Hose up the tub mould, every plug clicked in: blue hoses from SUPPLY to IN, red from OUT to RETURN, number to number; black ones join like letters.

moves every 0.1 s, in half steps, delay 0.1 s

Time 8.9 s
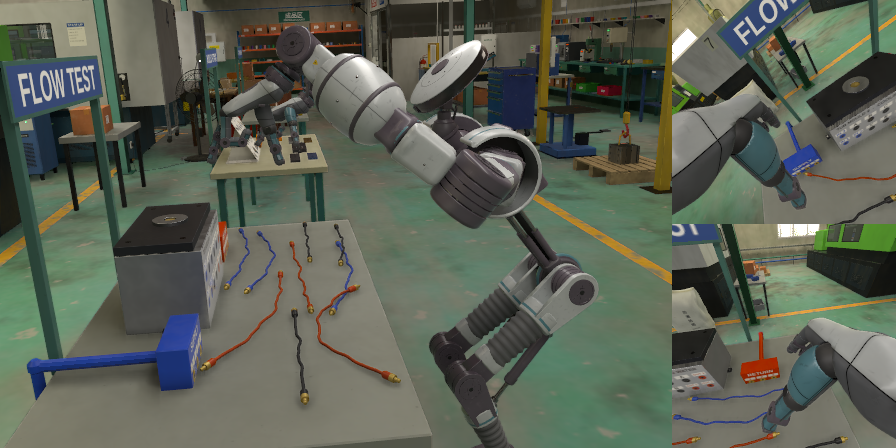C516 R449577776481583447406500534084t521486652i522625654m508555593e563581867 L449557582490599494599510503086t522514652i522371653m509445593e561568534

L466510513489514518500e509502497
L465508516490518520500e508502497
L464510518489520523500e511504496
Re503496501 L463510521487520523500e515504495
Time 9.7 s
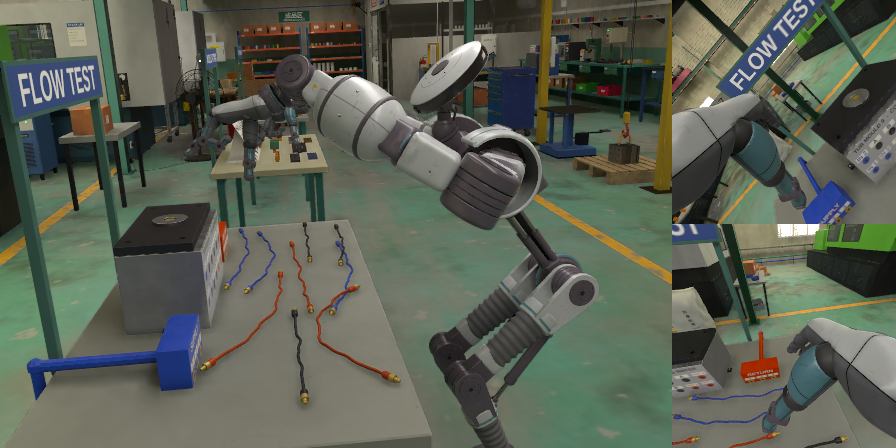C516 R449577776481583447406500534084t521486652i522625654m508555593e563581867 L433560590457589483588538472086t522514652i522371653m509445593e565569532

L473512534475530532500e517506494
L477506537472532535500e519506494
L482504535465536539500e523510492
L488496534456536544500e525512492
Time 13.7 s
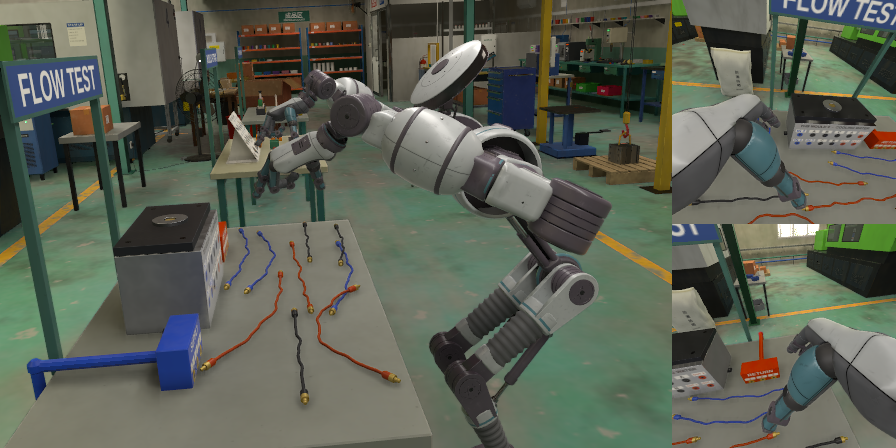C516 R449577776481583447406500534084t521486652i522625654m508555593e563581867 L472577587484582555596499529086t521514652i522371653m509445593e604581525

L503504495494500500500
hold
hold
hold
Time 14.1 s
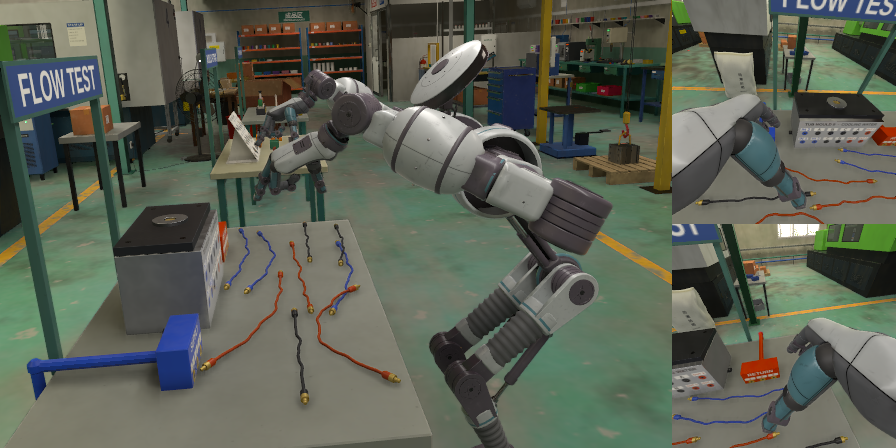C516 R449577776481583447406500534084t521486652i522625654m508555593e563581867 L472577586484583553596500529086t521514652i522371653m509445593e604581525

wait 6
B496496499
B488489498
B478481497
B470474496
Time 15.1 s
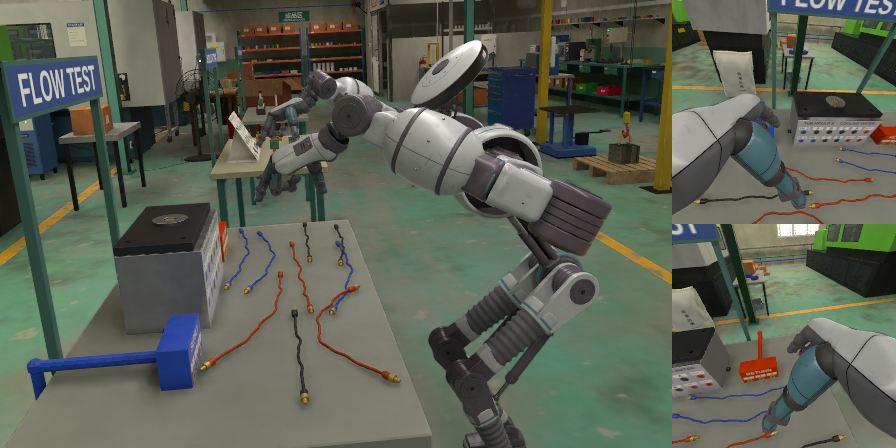C516 R452577779481583448406501535084t521486652i522625654m508555593e567581871 L474578590485583554596499528086t521514652i522371653m509445593e607581529

B464469495
B461466494
B459465494
B461465494
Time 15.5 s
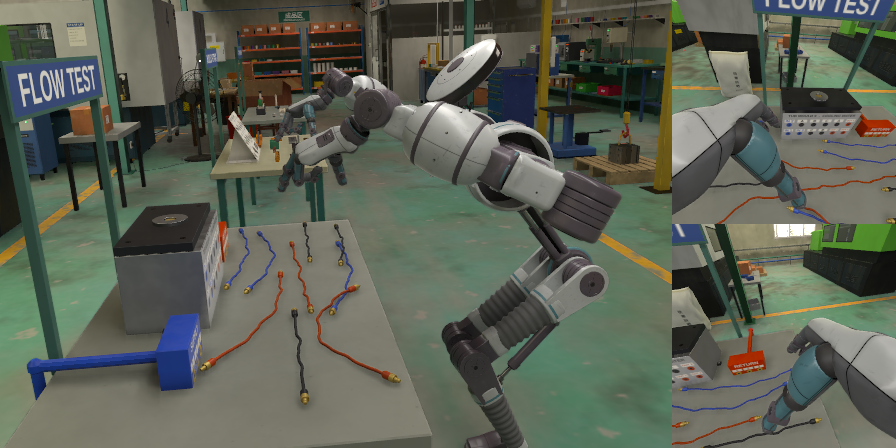C516 R468577798480583448407500536084t521486652i522625654m508555593e584581887 L487577608485583553596500527086t521514652i522371653m509445593e618581544

B464468495
B470473495
B477480496
B486488498
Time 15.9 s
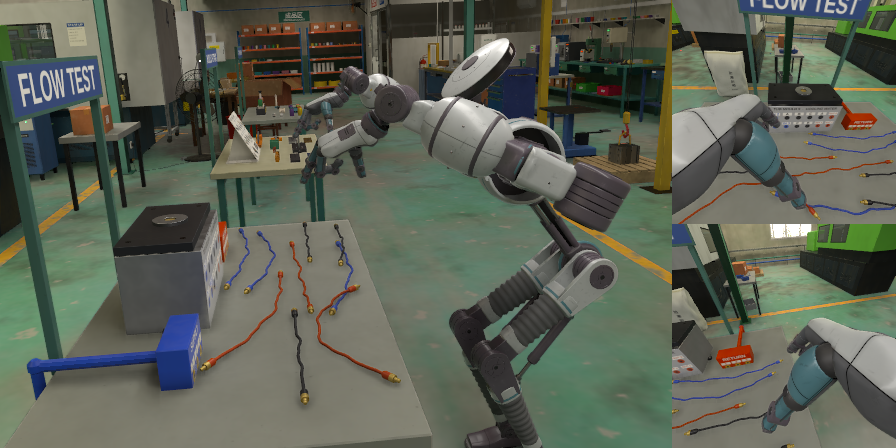C516 R481577814479583448407500538084t521486652i522625654m508555593e598581900 L498577623486583553597500526086t522514652i522371653m509445593e627581557

hold
hold
hold
hold
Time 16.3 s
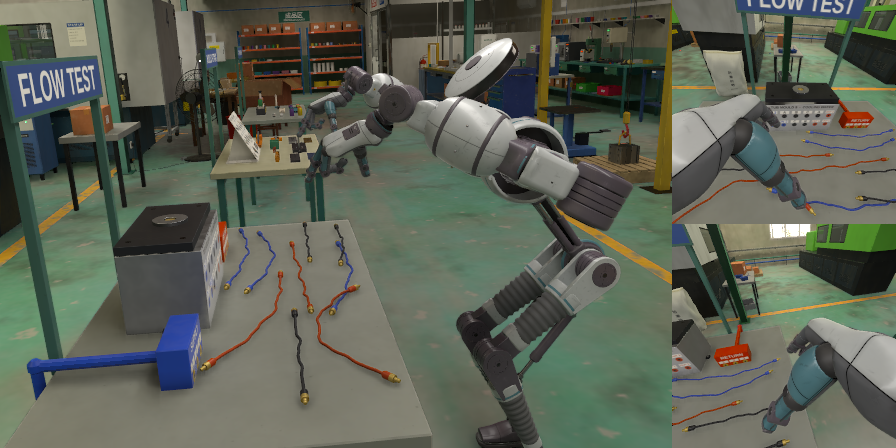C516 R482577813479583448407500537084t521486652i522625654m508555593e599581901 L498577623486583554597500526086t521514652i522371653m509445593e628581558

hold
hold
hold
hold
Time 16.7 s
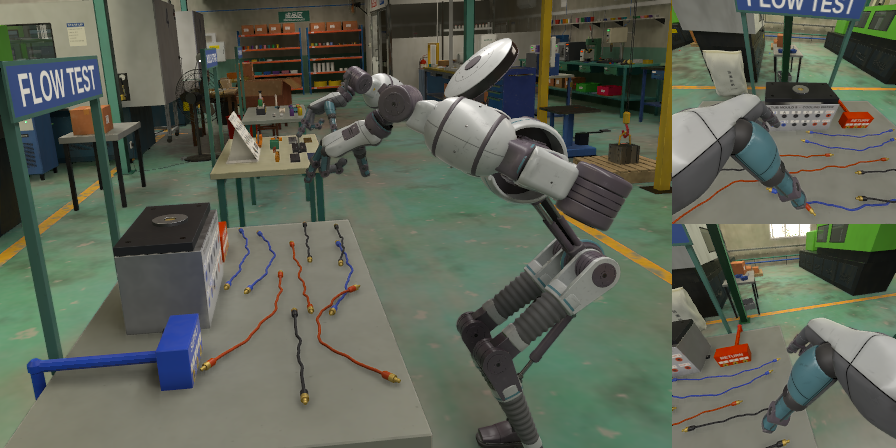C516 R482577814479583448407500538084t521486652i522625654m508555593e599581901 L498577624486583554597500525086t521514652i522371653m509445593e628581558

hold
hold
hold
Rt500502501i499497501 L496508508t500497501i500510502
Rt500506501i499493500 L492518513t500494501i500513502
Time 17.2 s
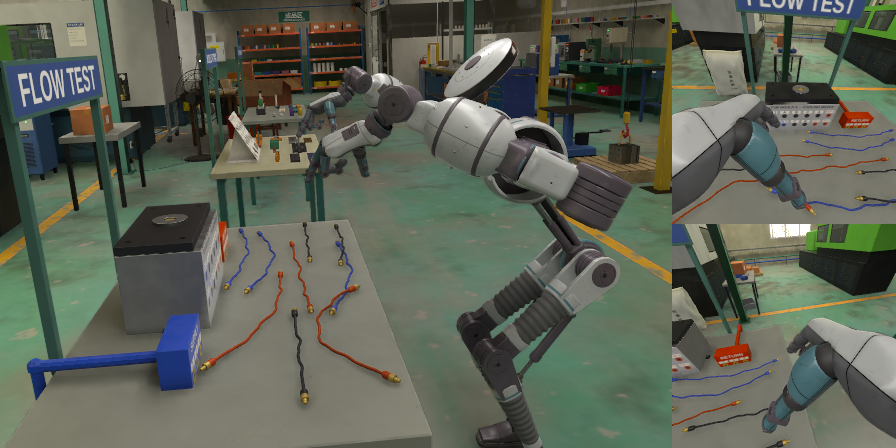C516 R482577814479583448407500538084t521486652i522625654m508555593e599581901 L498577624486583554597500525086t521514652i522371653m509445593e628581558

Rt500509501i500491500 L484534527500502500500t500491501i500515501
Rt500511501i500490499 L476546535500504500500t500490500i500512500
Rt500511501i500491500 L469560546500504500500t500490500i500511500
Ri500490500 L467568553500504500500t500490500i500510497
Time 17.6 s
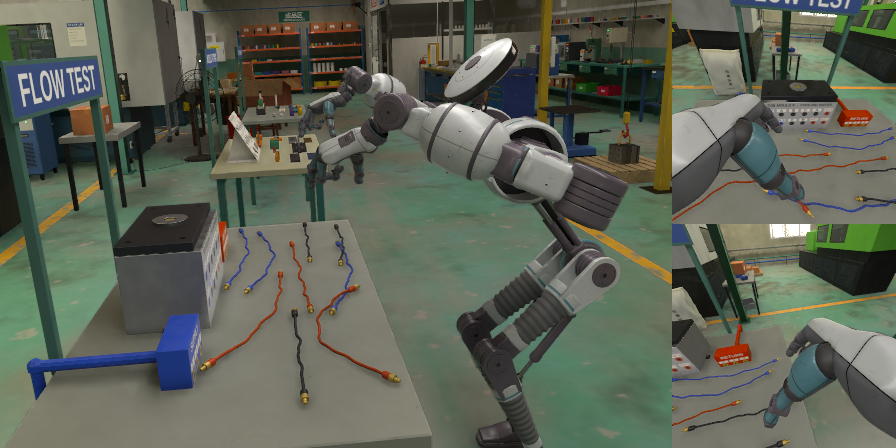C516 R482577814479583448407500538066t522498655i521613654m508555593e599581901 L495585629487583554597500524065t522503653i522389654m509445593e624581558

Rt500504498i500490495 L465574558500504500500t499489500i500510491
Rt500506499i501489489 L464574556500504500500t500490500i502510486
Rt500509500i502490485 L465574558501506502500t500490495i502509484
Rt500509499i503491486 L465572558t502489487i503509490
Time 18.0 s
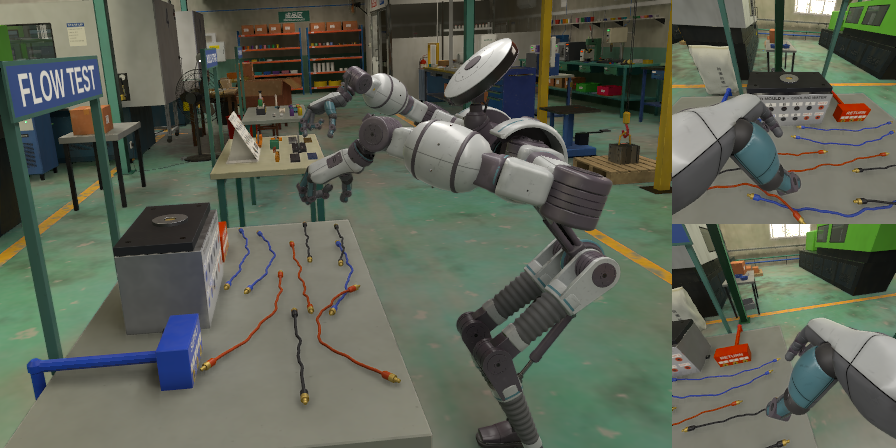C516 R482577814479583448407500538051t522506653i522598647m508555593e599581901 L488599641489583554598500521045t521490653i523404643m509445593e616582559

Rt500510492i502491491 L465572558500504500500t502490483i502509495e448500507
Rt502511484i502491496 L464572556500504500500t501491485i501510499e444498508
Rt502511481i501491499 L464572556500504500500t500491492i500505500
Rt502509487i501495500 L464574556500504500500t500490496i500505500
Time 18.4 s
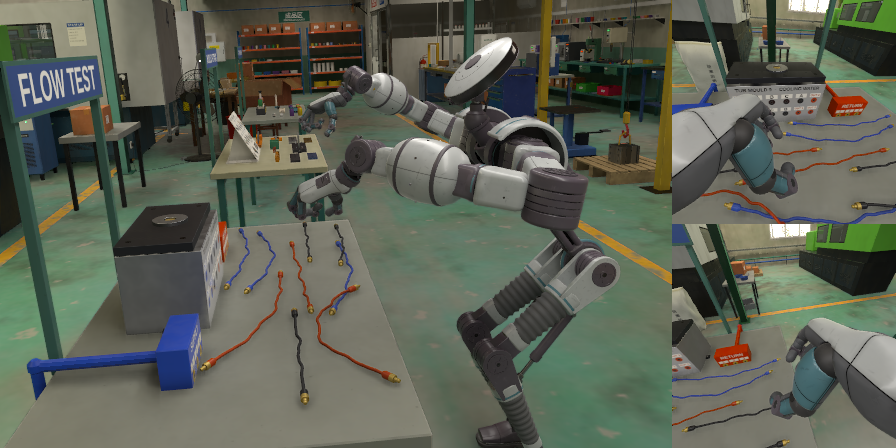C516 R482577814479583448407500538030t523520642i525586635m508555593e599581901 L481614653491583554599500517026t524476635i525416635m509445593e605582561

Rt500509494i500495500 L464572556501504502500t501491499i501504500
Rt500509499 L464574556501504502500
Rt500507500i500497500 L464574556500504500500t500498500i500502500e435512520
Rt500503500 L464572556500504500500t500499500e434512522
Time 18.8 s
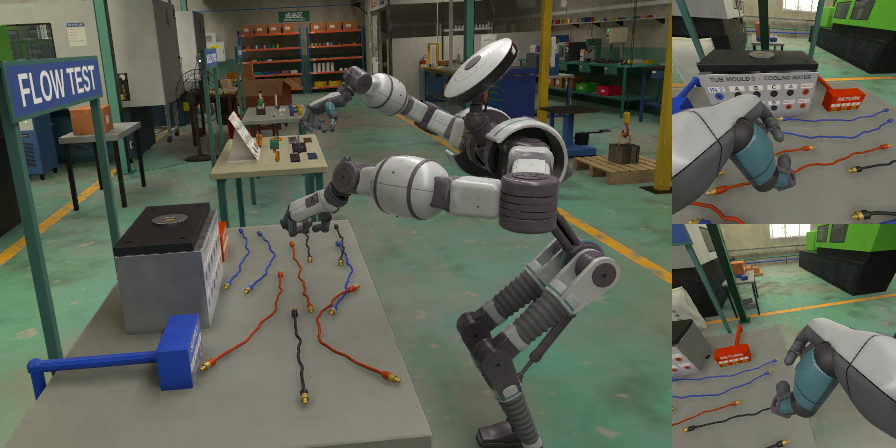C516 R482577814479583448407500538016t524531633i526580635m508555593e599581901 L473629664493583555599500514014t524467633i526420635m509445593e592585564

Rt500502500 L463572554501504502500t500498500e436516523
Rt500502500 L465574552501504502500
Rt501500500 L464568544500504500500t500499499i500502499m500500499
Rt500501499i500497499m500500499 L465562535t500499500i500499500m499500500
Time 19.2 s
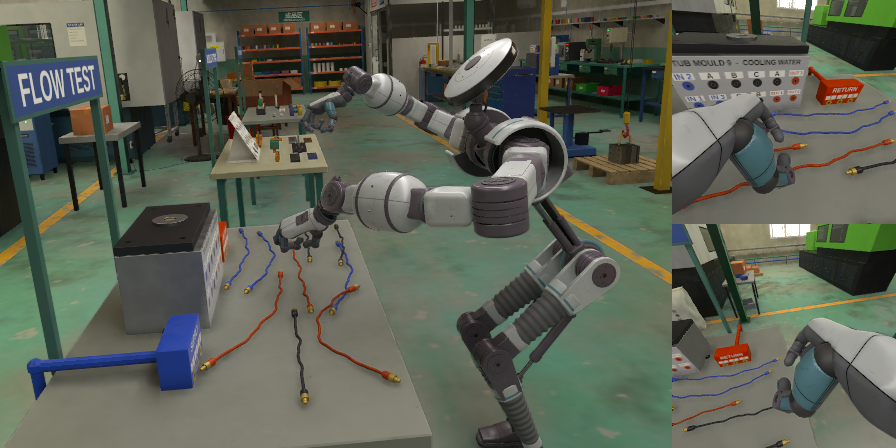C516 R482577814479583448407500538012t524535633i526580635m508555593e599581901 L466643675494583555599500510012t524465633i526421635m509445593e579589569

Rt500501500i500500501m500500501 L470552523t500499500i500501500m499500500
Rt500501500i500499500m500500501 L477542514501500502500t500497499i500502499m500500498
Rt500502500i500501500m500500501 L485526505t501496498i501504498m501501496
L492514503t500499500i500499500m501500501
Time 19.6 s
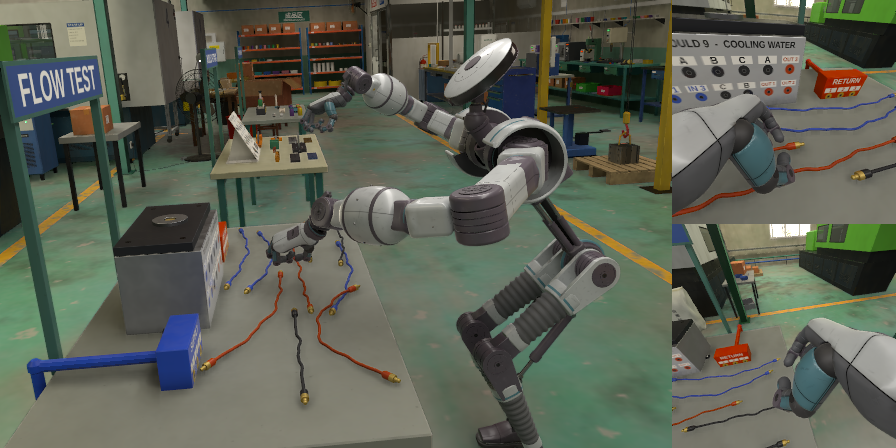C516 R482577814479583448407500538011t524535633i526579635m508554593e599581901 L461653679495583555600500509009t524463633i526422634m508446591e573593573

L496504499t500501501
hold
hold
hold
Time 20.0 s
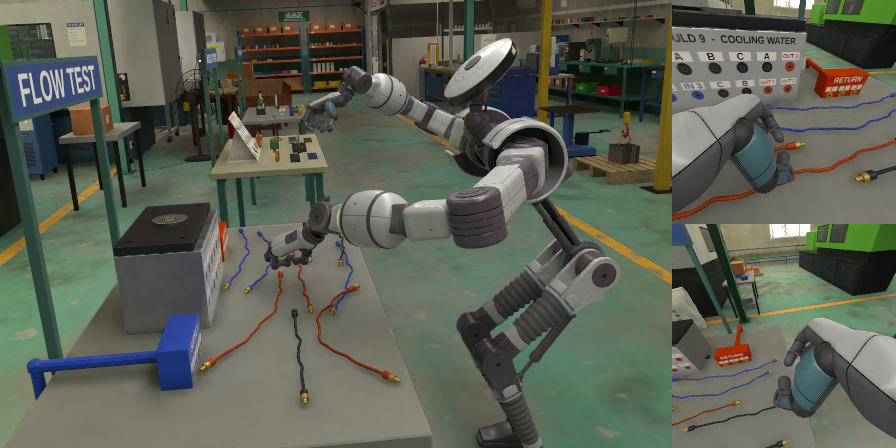C516 R482577814479583448407500538010t524537633i526579635m508554593e599581901 L460655680495583555600500509010t524463633i526421635m509446593e573593573

hold
L496508499
L490518501500502500500
L482530502500504500500
L477536501e477506514
L477536501500502500500
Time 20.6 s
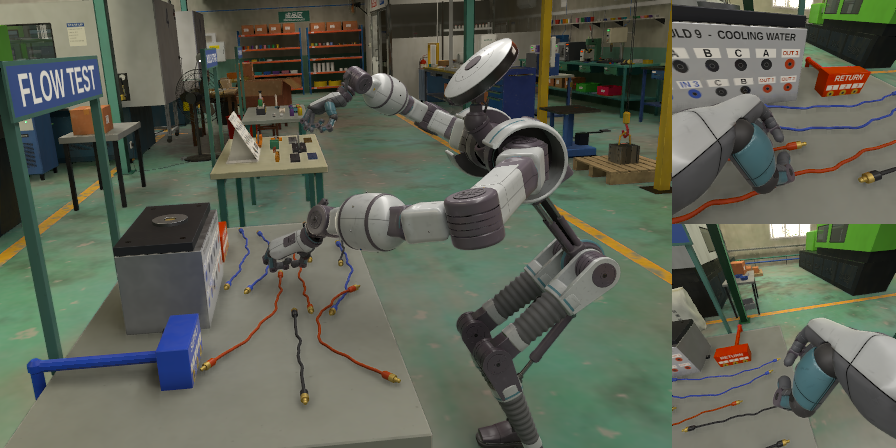C516 R482577814479583448407500538010t524537633i526579635m508554593e599581901 L458658680495583555600500508010t524463633i526421635m509446593e571594574

L482530502500502500500
L488522502
L492514501
hold
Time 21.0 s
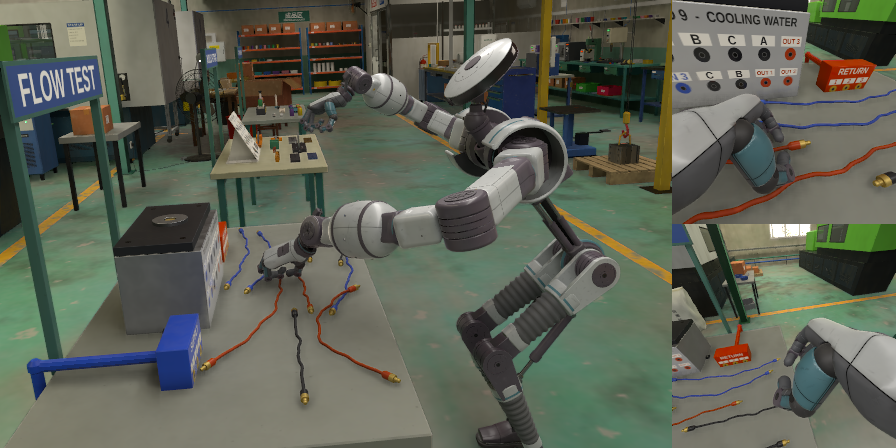C516 R482577814479583448407500538010t524537633i526579635m508554593e599581901 L455664680497583556600500506010t524463633i526421635m509446593e568596576

hold
hold
L498502501
L496506501
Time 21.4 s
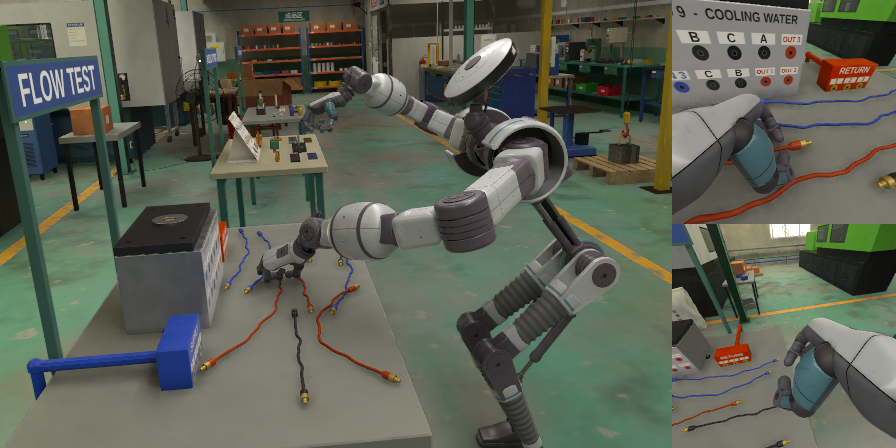C516 R482577814479583448407500538010t524537633i526579635m508554593e599581901 L454665680496583555600500507010t524463633i526421635m509446593e567596576

hold
hold
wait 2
L498504501
L496506501
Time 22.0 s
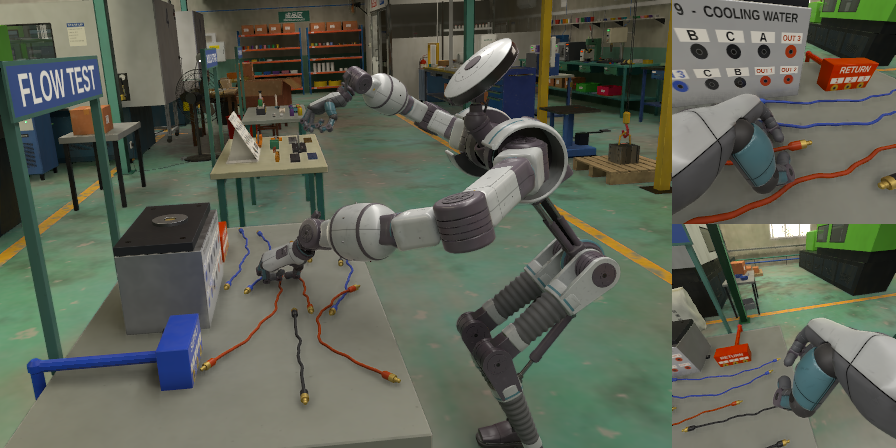C516 R482577814479583448407500538010t524537633i526579635m508554593e599581901 L454665680496583555600500507010t524463633i526421635m509446593e567597577

L496506501
hold
hold
hold
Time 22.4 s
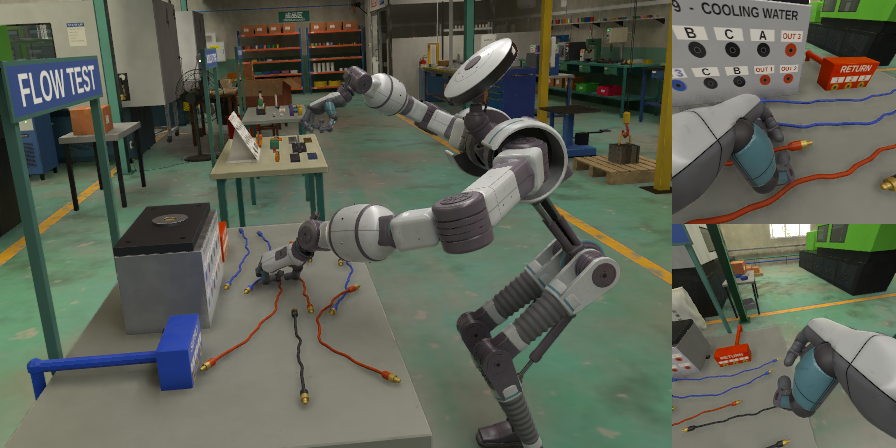C516 R482577814479583448407500538010t524537633i526579635m508554593e599581901 L453666680496583555600500507010t524463633i526421635m509446593e566597577

L498504501
L496506501
hold
hold
L499504498
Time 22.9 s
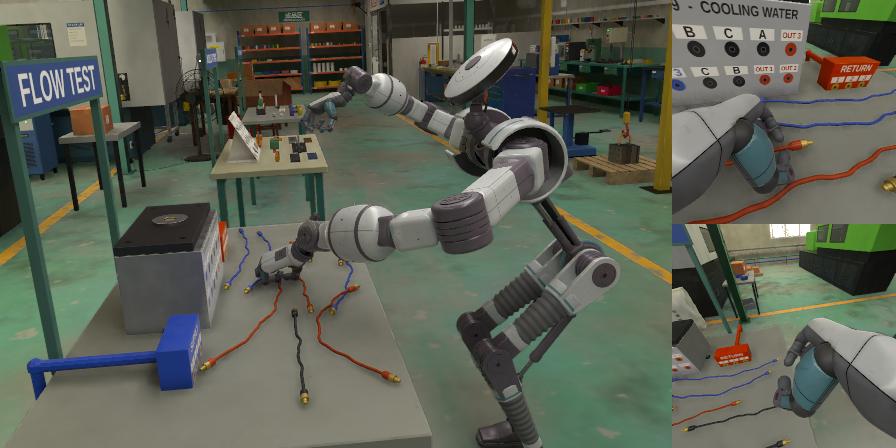C516 R482577814479583448407500538010t524537633i526579635m508554593e599581901 L453667681496583555600500507010t525463633i526421635m509446593e566597577

hold
Lt499500500
Lt499499500
L500504500t499495500i500503500
Li500504501
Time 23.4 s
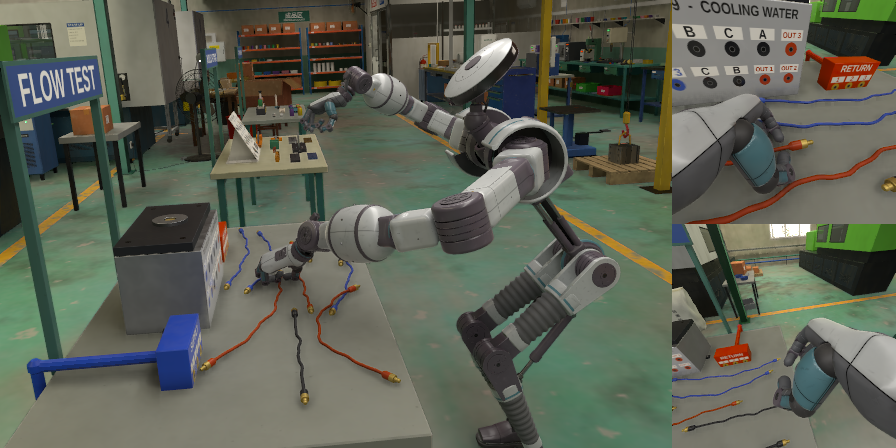C516 R482577814479583448407500538010t524537633i526579635m508554593e599581901 L453667681496583555600500507009t525463633i526421635m509446593e566597577

Li500504501
Li500505500
Lt500498501i501505500
L500506500i501505500
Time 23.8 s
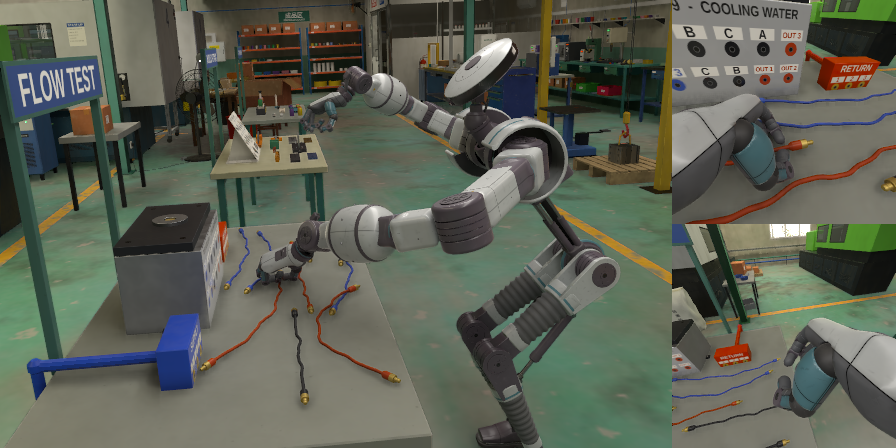C516 R482577814479583448407500538010t524537633i526579635m508554593e599581901 L453667681496583555600500507003t525458633i527425636m509446593e566597577

Lt499497500i500505500
Lt499497500i500505500
Lt499496500i501505500
Li501505499
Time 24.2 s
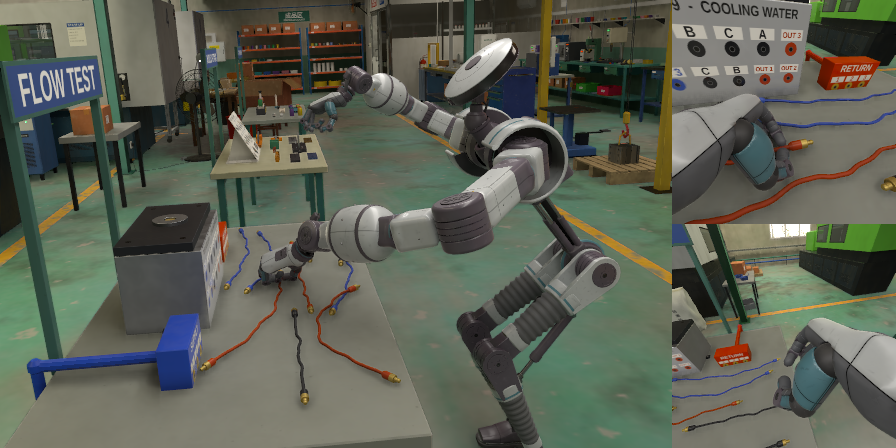C516 R482577814479583448407500538010t524537633i526579635m508554593e599581901 L453667681496583555600500507000t525456633i527432636m509446593e566597577

Lt499499499i500502499
Lt500493497i501507496m500500498
Lt500487493i502513492m500501496
Lt501483492i503516491
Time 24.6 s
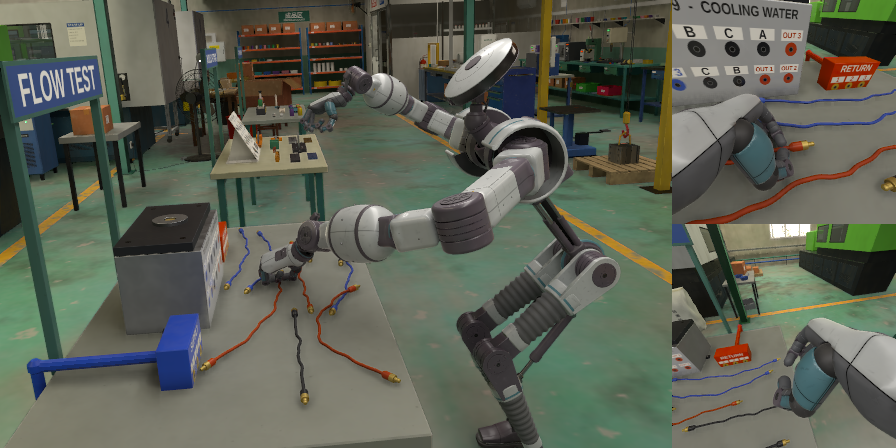C516 R482577814479583448407500538010t524537633i526579635m508554593e599581901 L453667681496583555600500507000t525456633i528434636m509445592e566597577

Lm500500496
Li500514491m500500496
L499498498m500500496
L499488498m500500496
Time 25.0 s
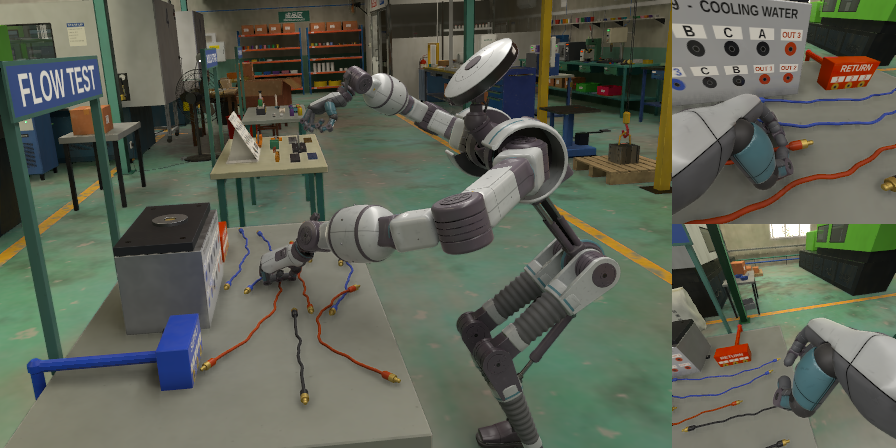C516 R482577814479583448407500538010t524537633i526579635m508554593e599581901 L453667681496583555600500507000t525454633i529435635m509446587e566597577

L497472499i502515491m500500496
L500456500t501488494i502512493m500500496
L500448500t500492496i501508495m500500496
L503450501t500493497i501507496e501472497
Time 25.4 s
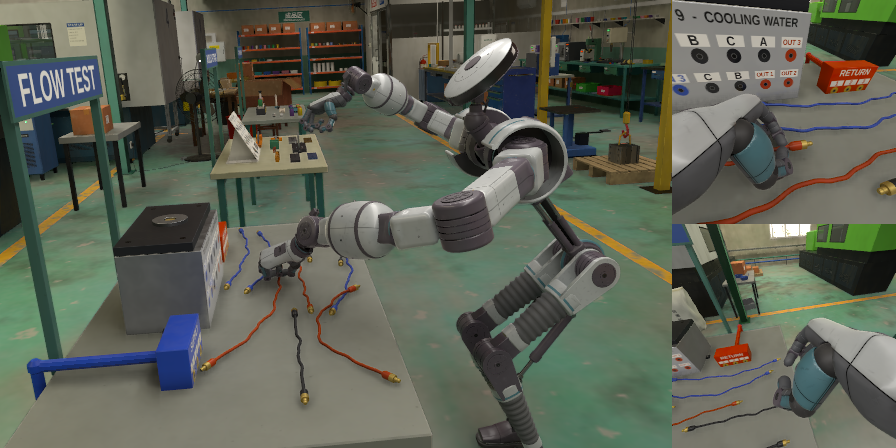C516 R482577814479583448407500537010t524537633i526579635m508554593e599581901 L452661680496583556600500507000t525454633i528435636m509446582e567595576

L501460502m500499498
L500474500m500498498
L500486500
L500494500
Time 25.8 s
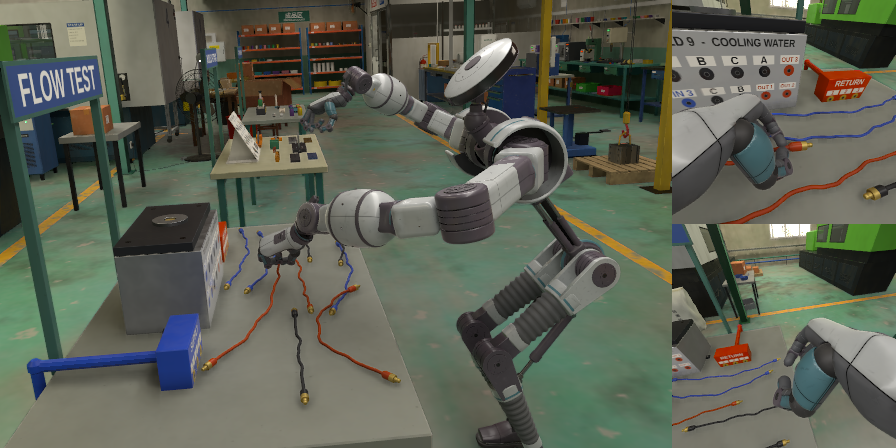C516 R482577814479583448407500538010t524537633i526579635m508554593e599581901 L453654680496583555600500507000t525454633i528434636m509444579e567591576

hold
hold
hold
L497498505500496500500
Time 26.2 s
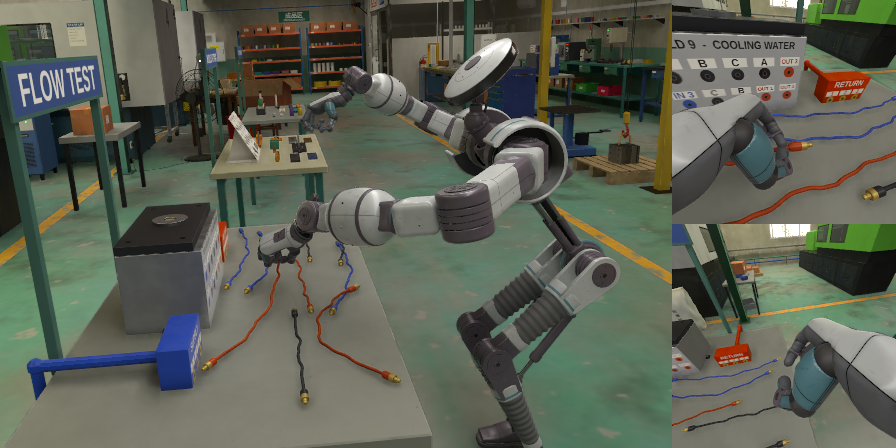C516 R482577814479583448407500538010t524537633i526579635m508554593e599581901 L453653681496583555600500507000t525454633i528434636m509444578e567591576

L496494512502490499500
L494488521502480499500
L493482530501472497500
L490476539503466497500t501492496i502508495
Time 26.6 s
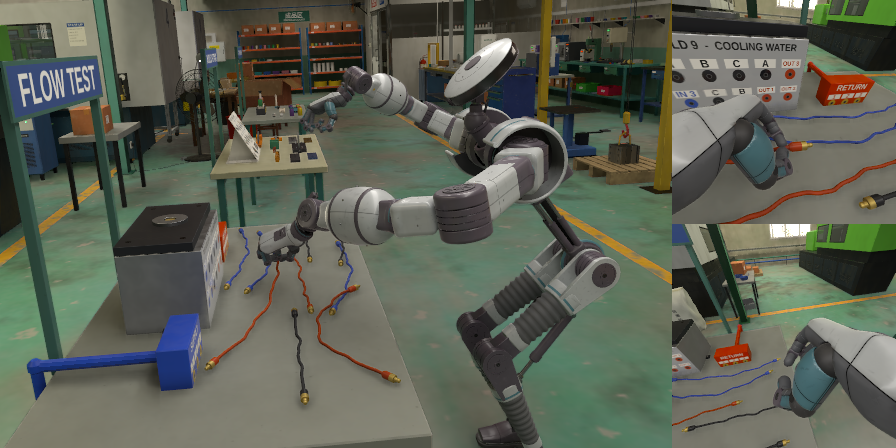C516 R482577814479583448407500538010t524537633i526579635m508554593e599581901 L452652683492582556599499516000t525454633i528434636m509444578e565592577

L487472544504460499500t501490495i502510494
L487472549504458499500t501489494i502511493
L485474549504456501500t501487494i502513492
L485478551504456501500t501486493i503514491
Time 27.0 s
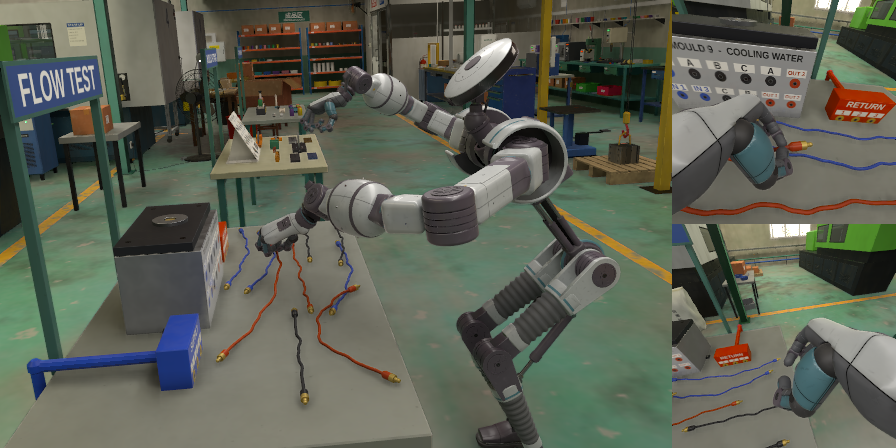C516 R482577814479583448407500538010t524537633i526579635m508554593e599581901 L449646692478581555591497541000t525454633i528435636m509444578e556595584

L489486554502456499500t501484492i503515490e431504559
L487490557502458499500e426502569
L488496559503458501500e426506575
L488502559504456501500
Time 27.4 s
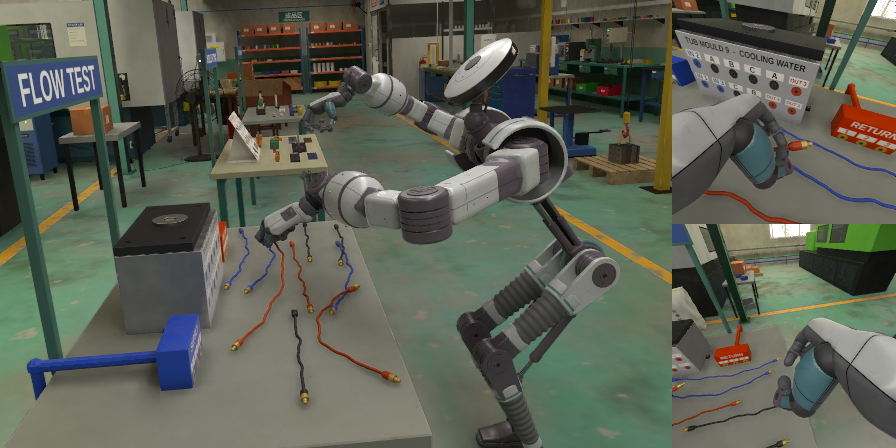C516 R482577814479583448407500538010t524537633i526579635m508554593e599581901 L445643702463579549575495566000t525453633i528434636m509444578e543596596

L489502561504456501500i503516490
L487502561503456501500
L487504561503458501500
L486508559503458501500e435502604
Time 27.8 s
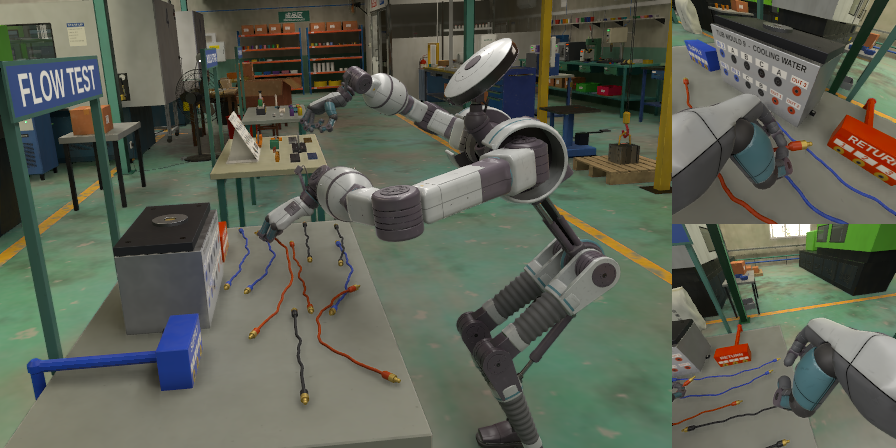C516 R482577814479583448407500538010t524537633i526579635m508554593e599581901 L443643712451577540555493583000t525453633i528434636m509444578e532599610

L483514556503456501500t502485492e437480609
L480518555503456501500e440458613
L480522553503456501500e447454614
L479526551501456502500e454456621
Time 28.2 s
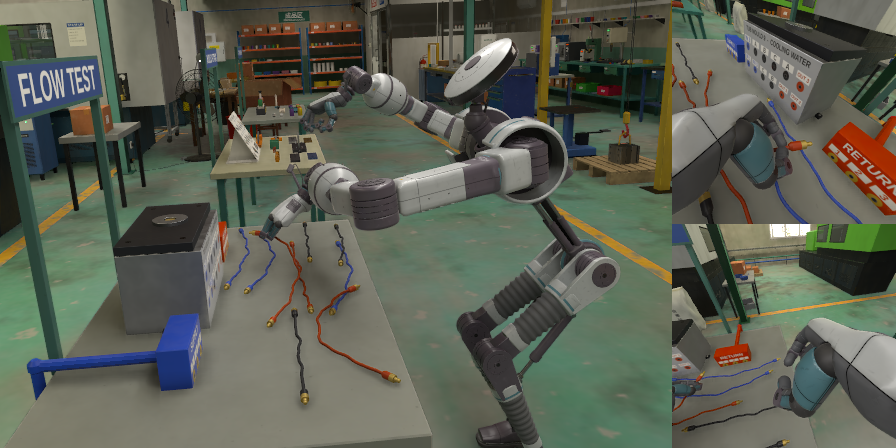C516 R482577814479583448407500538010t524537633i526579635m508554593e599581901 L438646724439575524526490596000t525453633i528435636m509444578e518594636

L477526550501458502500e462464620
L473530545501462504500e470478613
L468538538503468501500e478488600
L460546524503476501500e485504583
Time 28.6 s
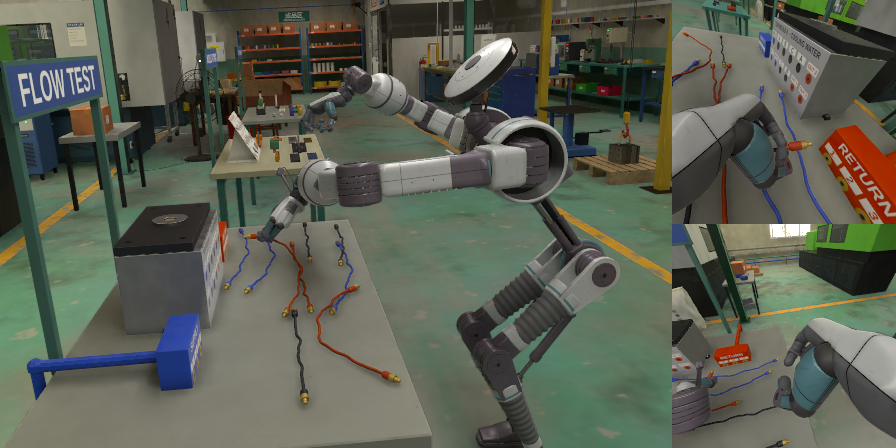C516 R482577814479583448407500538010t524537633i526579635m508554593e599581901 L433652733433574507498489599000t525453633i528435636m509444578e511589658

L454548513501486502500e492520559
L455548504500494500500
L462540500500498500500
L472526497
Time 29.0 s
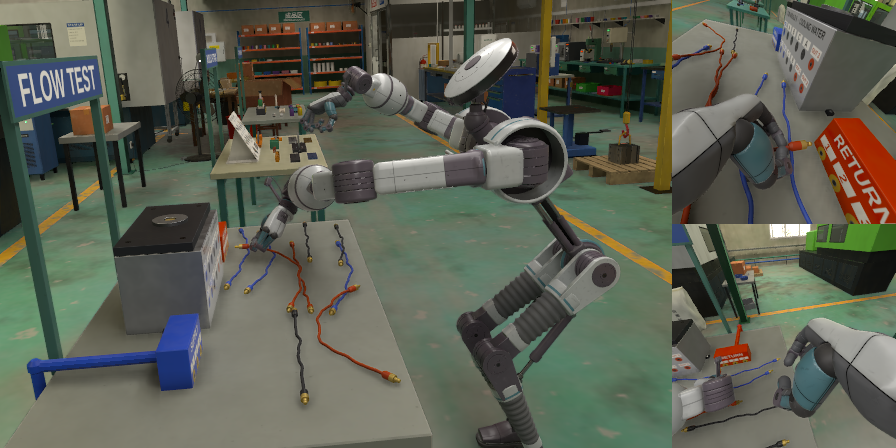C516 R482577814479583448407500538010t524537633i526579635m508554593e599581901 L424661736432574501489488599000t525453633i528435636m509444578e510593668

L484516497
hold
Lt501488494i503512492
Lt501492496i502509495m500500499
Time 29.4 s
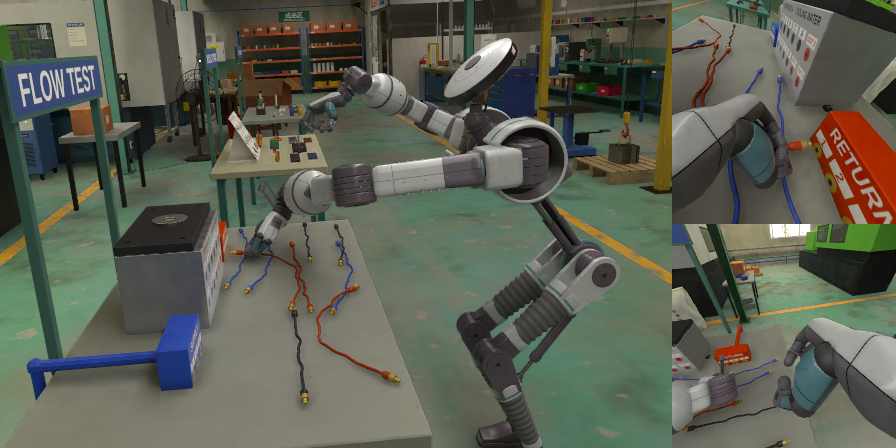C516 R482577814479583448407500538010t524537633i526579635m508554593e599581901 L422664735432573501489488599000t525453633i528435636m509444578e510595669

Lt501493497i502508496
Lm499500500
Lt500493497m500500501
hold
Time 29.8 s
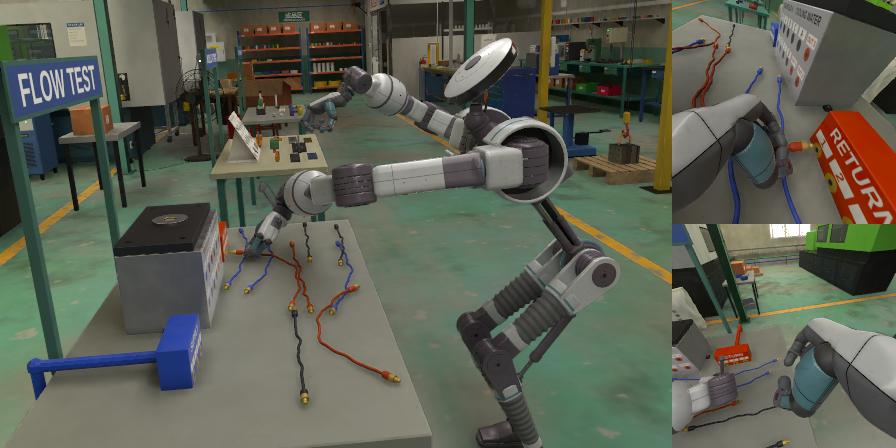C516 R482577814479583448407500538010t524537633i526579635m508554593e599581901 L422664735432573501489488599000t525454633i529434636m509444578e510594669

hold
L495502504500498494500
L490504508502494487500
L486506509503492482500
